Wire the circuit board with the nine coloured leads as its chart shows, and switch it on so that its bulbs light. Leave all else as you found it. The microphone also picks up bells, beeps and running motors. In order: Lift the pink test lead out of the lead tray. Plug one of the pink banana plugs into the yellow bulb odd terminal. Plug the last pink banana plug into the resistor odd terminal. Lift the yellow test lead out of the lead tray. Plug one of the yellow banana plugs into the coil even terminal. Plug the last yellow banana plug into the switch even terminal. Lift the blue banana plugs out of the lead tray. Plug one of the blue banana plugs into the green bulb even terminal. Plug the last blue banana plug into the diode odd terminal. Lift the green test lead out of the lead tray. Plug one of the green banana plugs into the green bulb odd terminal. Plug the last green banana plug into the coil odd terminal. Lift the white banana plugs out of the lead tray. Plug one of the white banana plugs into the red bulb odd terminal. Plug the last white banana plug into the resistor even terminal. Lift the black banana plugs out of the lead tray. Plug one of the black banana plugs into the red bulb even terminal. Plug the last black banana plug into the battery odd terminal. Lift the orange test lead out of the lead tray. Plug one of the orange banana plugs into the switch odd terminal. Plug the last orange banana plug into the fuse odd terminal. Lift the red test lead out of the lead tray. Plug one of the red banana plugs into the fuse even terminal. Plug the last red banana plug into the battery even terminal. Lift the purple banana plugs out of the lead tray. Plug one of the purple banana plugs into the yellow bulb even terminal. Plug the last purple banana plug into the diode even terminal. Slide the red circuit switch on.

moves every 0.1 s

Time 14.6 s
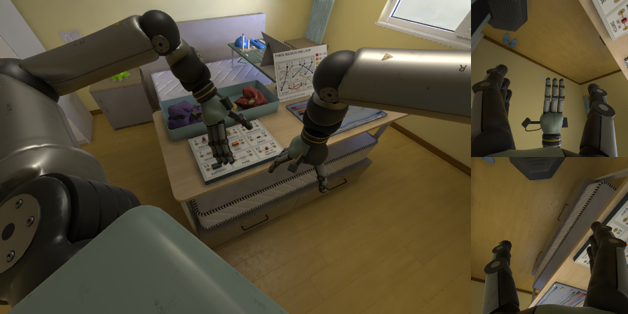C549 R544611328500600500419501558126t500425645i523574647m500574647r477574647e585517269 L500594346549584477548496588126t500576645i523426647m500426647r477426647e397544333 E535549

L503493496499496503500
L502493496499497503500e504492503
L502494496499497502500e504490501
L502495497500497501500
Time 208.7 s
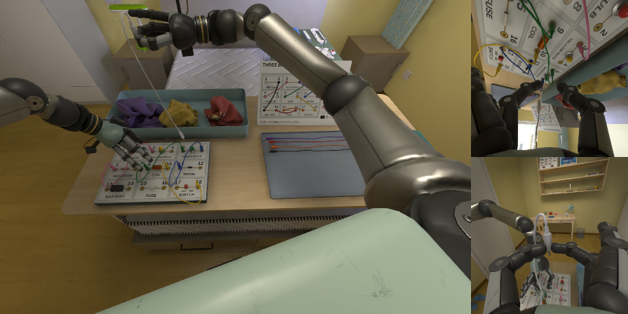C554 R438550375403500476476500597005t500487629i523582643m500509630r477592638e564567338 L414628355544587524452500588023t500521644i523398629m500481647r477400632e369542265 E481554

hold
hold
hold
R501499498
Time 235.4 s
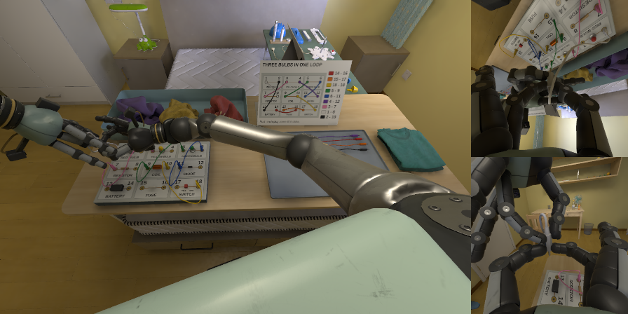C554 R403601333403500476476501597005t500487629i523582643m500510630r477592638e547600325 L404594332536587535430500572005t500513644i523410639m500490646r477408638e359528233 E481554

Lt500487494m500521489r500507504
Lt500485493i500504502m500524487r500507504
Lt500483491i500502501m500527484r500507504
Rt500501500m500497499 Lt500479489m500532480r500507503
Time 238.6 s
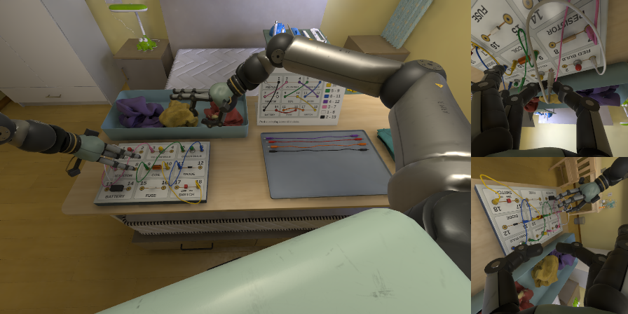C554 R472604362425563481435424506018t500481629i523602629m500517631r477601631e590554332 L394636349527587542415501553004t500513644i523423645m500491646r477422645e361543250 E481554

R547514514528477489500 L500536499e502517509
R546517513527475488500 L500526498t500481491m500530482
R546519512525474488500e499478499 L500516499t500487495i500502501m500522489r500502500
R545519512524472488500e498477499 L501507499t500491497m500515493
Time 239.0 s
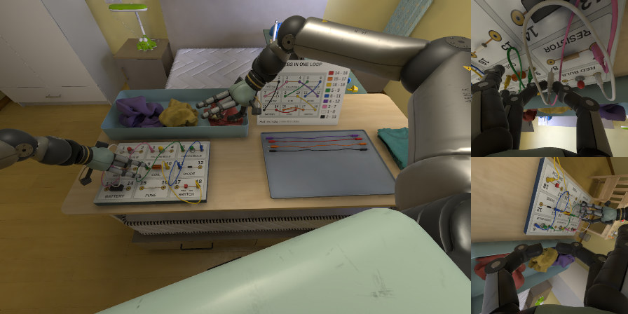C554 R490610367440579485431440460018t500481629i523602629m500517631r477601631e593544330 L394647349527586542415501553004t500513644i523423645m500491646r477423645e361548252 E481554

R545520512522471487500e497482500 L501502499i500501500r500501500
R545519511520470487500e494487501 Li500499500r500499500
R545519511518469487500e494487501 Lt500490496
R545520511516469486500
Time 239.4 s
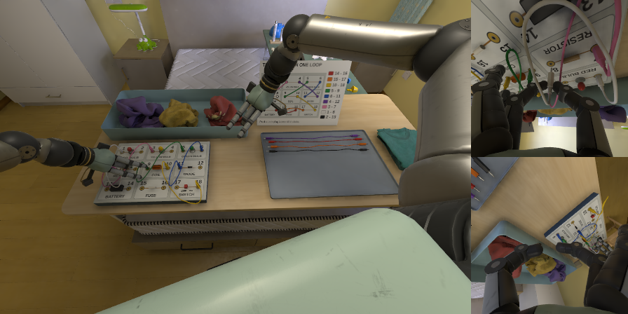C554 R512620373464593491455474415018t500481629i523602629m500517631r477601631e593538330 L394649349527586543415501553005t500514645i523423645m500491646r477423645e361549253 E481554

R545520512514468485500
R542523511512469486500
R537528508509473487500
R531534505507479490500
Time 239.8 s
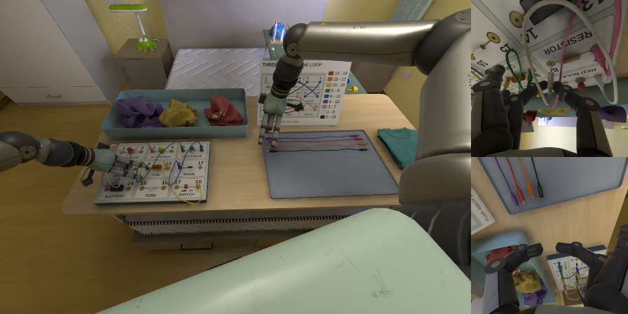C554 R531631378486599496494495400018t500481629i523602629m500517631r477601631e591536330 L394649349527586543415501553005t500514645i523423646m500491646r477423646e361549253 E482554

R523540502505484492500
R519543500503488494500e489513507
R516543499502490495500e489516507
R513537499502491496500e494522505
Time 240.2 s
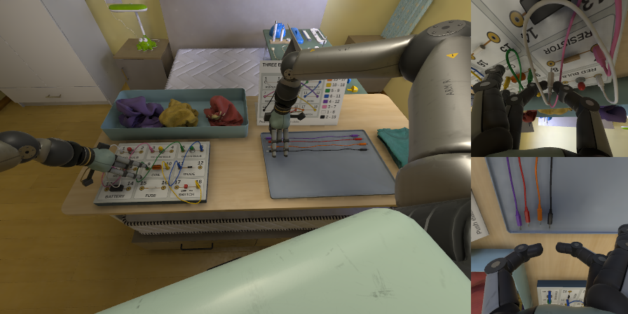C554 R540649379497600499514500401018t500481629i523602629m500517631r477601631e588541332 L394649349527586543415501553005t500514645i523423646m500491646r477423646e361549253 E481554

R509527499502494497500e498521503
R506514499501497498500
R503505498
hold
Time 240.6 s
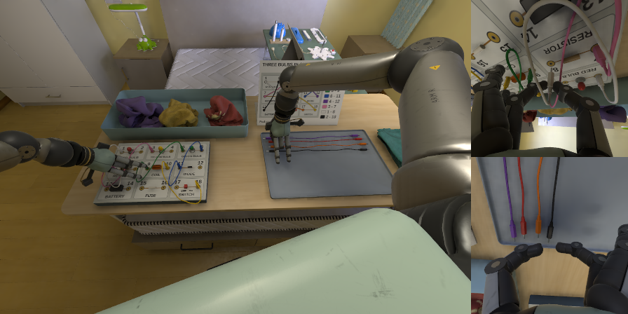C554 R543657379500600500521500402018t500481629i523602629m500517631r477601631e588546333 L394648349527586543415501553005t500514645i523423646m500491646r477423646e361549252 E481554

R500499499
hold
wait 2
R499499499
hold
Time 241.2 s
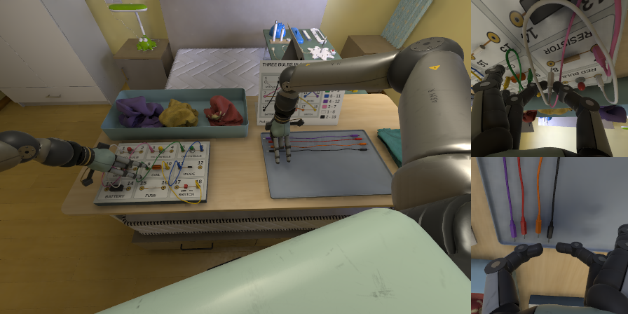C554 R543657379500600500520500402018t500481629i523602629m500517631r477601631e588546333 L394648349527586543415501553005t500514645i523423646m500491646r477423646e361549252 E481554

hold
hold
L500503499499499498500
L500506499498499496500
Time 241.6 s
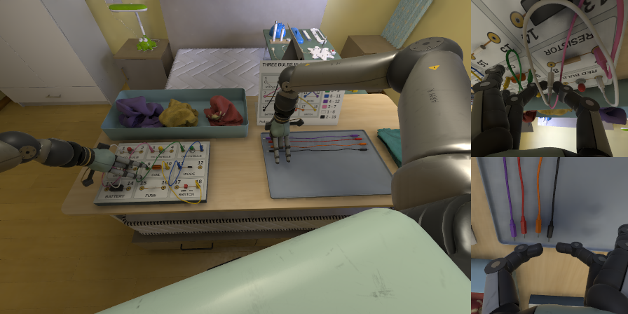C554 R543657379500600500520500402018t500481629i523602629m500517631r477601631e588546333 L394650349528586542415503552005t500514645i523423646m500491646r477423646e361549253 E481554

L501507501
L502505502
L502504502m500516492r500499500
L502504502
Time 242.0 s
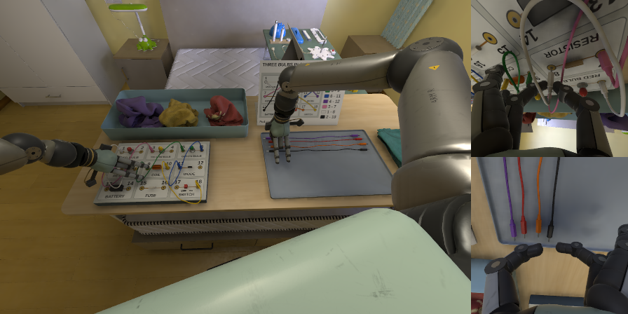C554 R543657379500600500520500402018t500481629i523602629m500517631r477601631e588546333 L395652351530586541415505552005t500514645i523423646m500491646r477422645e362551254 E481554

L501505500
L500505499
L500504498
Lt500487495m500520490
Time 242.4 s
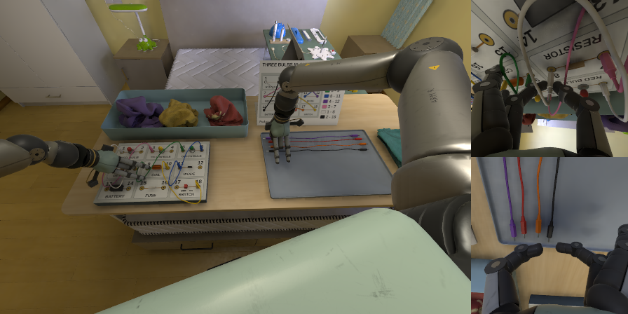C554 R543657379500600500520500402018t500481629i523602629m500517631r477601631e587546333 L395654351530586542415504552005t500513644i523423646m500491646r477422645e363552255 E481554

Lt500485494m500523488
Lt500483492m500526485
Lt500480490i500500499m500531481
L499504498t500478488m500534478
L499507497
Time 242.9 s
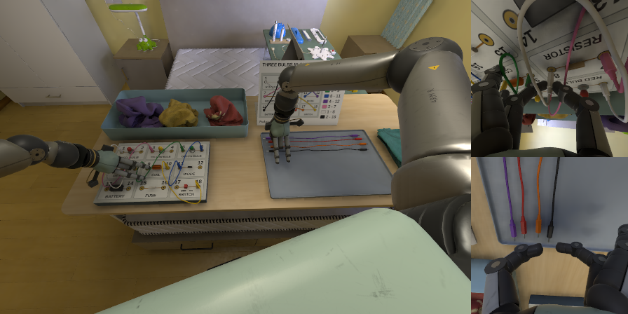C554 R543657379500600500520500402018t500481629i523602629m500517631r477601631e587546333 L395654351530586542415504552004t500512644i523423645m500491646r477422645e363553255 E481554

L499509497i500499500m500534479
L499510497t500479489
L499511496
R500500500 L498513496
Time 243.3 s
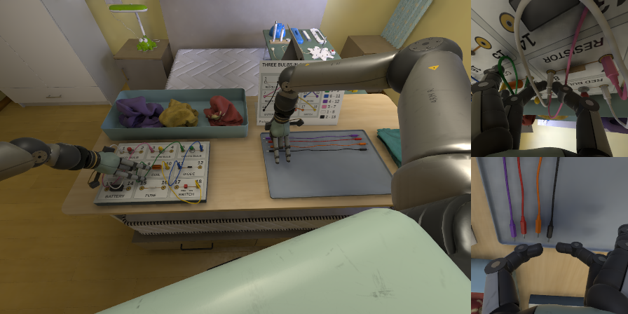C554 R543657379500600500520500402018t500481629i523602629m500517631r477601631e587547333 L395655351530586542415504552004t500512643i523422645m500490646r477422645e362554256 E481554

hold
hold
hold
R498504498 L499507496t500480490m500533479r500500499
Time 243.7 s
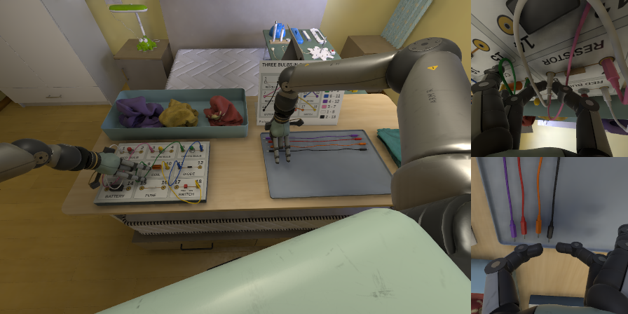C554 R543657380500600500520500402018t500481629i523602629m500517631r477601631e587547334 L395656351530585542415504552004t500512643i523422645m500490646r477422645e363554256 E481554

R497511498500501500500 L499504496t500487494i500494497m500524487r500494496
R496519497500502500500 L500500497t500502499i500485491m500503496r500483490
R495523496500503500500 L500494498t500512501i500481489m500488500r500481489
R497521496 L499482497t500514502i500484489m500485501r500485491
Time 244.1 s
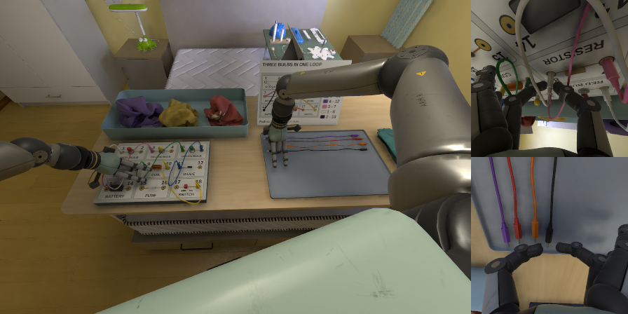C554 R542663379500600500518500402018t500481629i523602629m500517631r477601631e585551334 L395656351530586541415505552007t500514644i523413640m500490645r477412640e363554256 E481554

R498515497 L499470497t500513501i500488491m500484501r500489492
R500509498 L499462494t500506501i500496496m500492501e496480491
R500506498 L498459493t500502500m500498500
L498465495i500497497r500498498
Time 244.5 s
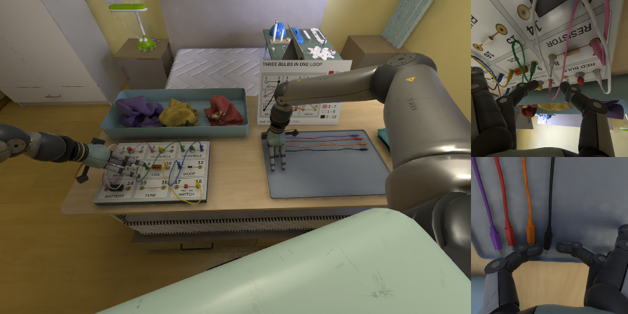C554 R541670378500600500517500401018t500481629i523602629m500517631r477601631e584554335 L394641349529586542415504552034t500526645i523400631m500475646r477398630e361546250 E481554

L498476496
R500500497 L499488498m500501500
R500500494 L500496499r500498498
R501500493
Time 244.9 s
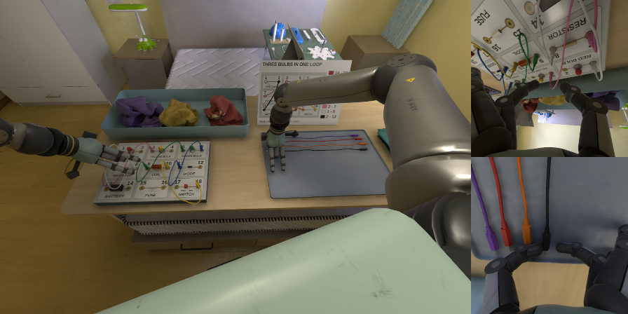C554 R541670377500600500517500401018t500481629i523602629m500517631r477601631e585554334 L393635348530586541415505552033t500526645i523398629m500475646r477399631e360543248 E481554

R501500492
R501500492
R501500493
R500500495
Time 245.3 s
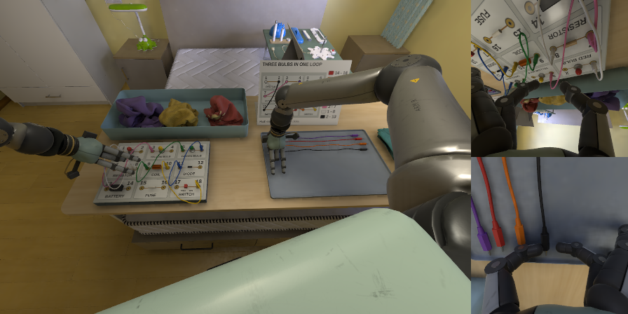C554 R541670374500600500517500401018t500481629i523602629m500517631r477601631e586554334 L394634348530586541415505552032t500526645i523398629m500476646r477399631e360543248 E481554

hold
hold
hold
hold
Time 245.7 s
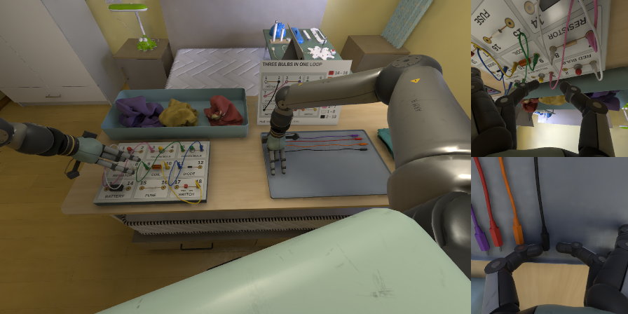C554 R541671374500600500517500401018t500481629i523602629m500517631r477601631e586554334 L394634348530586541415505552032t500526645i523398629m500476646r477399631e360543248 E481554

hold
L500499499
hold
hold
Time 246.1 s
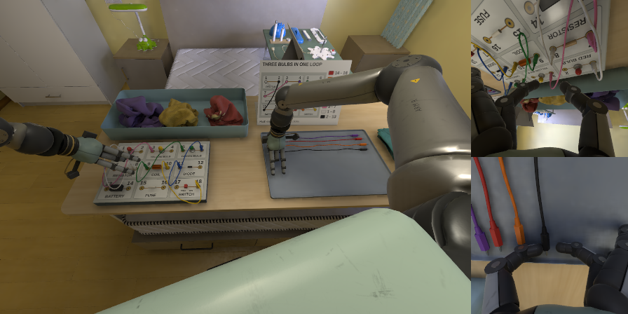C554 R541671374500600500517500401018t500481629i523602629m500517631r477601631e586554334 L393634348530586541415505552032t500526645i523398629m500476646r477399631e360543248 E481554

L500499498
hold
Rt500502500m500498500r500502498 L500497498t500498500m500501500r500498498
R501500501500501500500t500505500m500495500 L499491496500501500500t500495500m500505500
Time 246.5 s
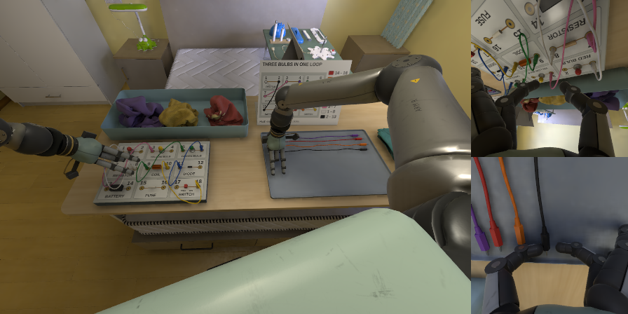C554 R541671374500600500517500401017t500482629i523602629m500516631r477601631e586554334 L393634348530586541415505552031t500525645i523398629m500476646r477399631e360543248 E481554

R501501503 L500483494500503500500t500494499i500501501m500508498r500499499
R501500502t500504500m500495500 L510476498500510501500t500499500i500499500m500501500r500498498
Rt500503500m500495500 L524476505500519502500t500498500m500501500
Rt500503500m500495500 L538487514501526502500t500493498i500503502m500510497r500499499e518486537
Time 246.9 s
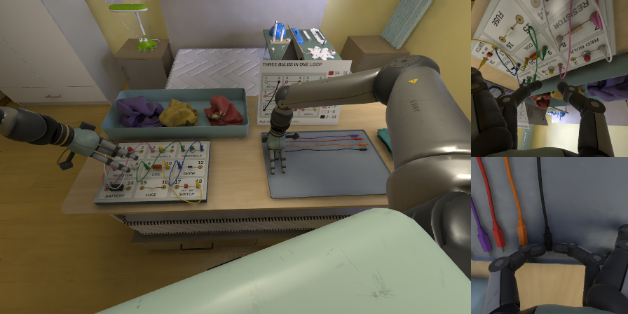C554 R541671375500600500516500401008t500486629i523602629m500511631r477600631e586554334 L398626348535586537424503564024t500522645i523397629m500480646r477400632e361539250 E482554

Rt500499500m500499500 L544499521501529502500t500499500i500501500m500500501r500497497
Rt500501499i500498502m500497498r500501499 L538506518501524501500t500496499i500499499m500504499r500498498
Rt500502498i500495504m500495496r500497502 L527508512501517501500t500502501i500498498m500495502r500496496
Ri500494505m500495497r500495504 L513504505502509500500t500502501
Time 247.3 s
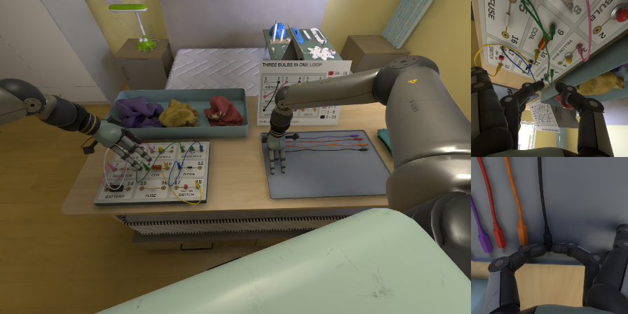C554 R541671374500600500516500401006t500486628i523599632m500510630r477598633e585555334 L414628355544587523452501588018t500519644i523402633m500483646r477401632e369537265 E481554

Ri500494505m500495498r500495504 Li500496496
Ri500494505r500495504 Li500497498
Ri500494505r500495504
Rt500503499i500493505 Li500496496
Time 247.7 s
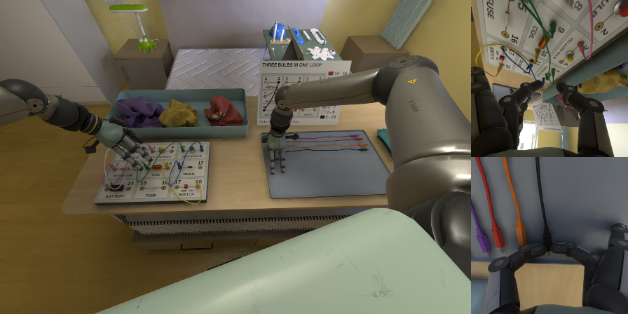C554 R541671374500600499516499401005t500486628i523596635m500509630r477595635e585555334 L414628355545586524453500588022t500520645i523400632m500481647r477401632e370538266 E481554

L500500500i500497497
L500500500
Ri500493505m500496498r500496503 L500500500
L500500500
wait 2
